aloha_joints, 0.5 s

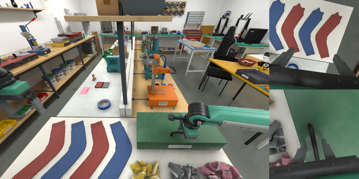R joints 90 61 -104 131 -109 77 -17, 462 -258 123, 18 -1 -98, 98 -2 18, 42. L joints 144 79 -123 121 108 -103 41, 419 421 351, 0 0 -100, 0 100 0, 110. Torso joints 693. Base. Head 0 36. Camera 142 0 651, 81 0 -58, 0 -100 0
[2.520, 1.387, -2.146, 2.108, 1.893, -1.799, 0.710, 1.00, 1.572, 1.072, -1.811, 2.278, -1.903, 1.335, -0.295, 0.38, 0.693, 0.000, 0.000, 0.000, -0.001, 0.620]

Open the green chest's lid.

[2.520, 1.387, -2.146, 2.107, 1.894, -1.800, 0.710, 1.00, 1.580, 1.065, -1.831, 2.270, -1.909, 1.322, -0.291, 0.35, 0.693, 0.000, 0.000, 0.000, -0.001, 0.620]
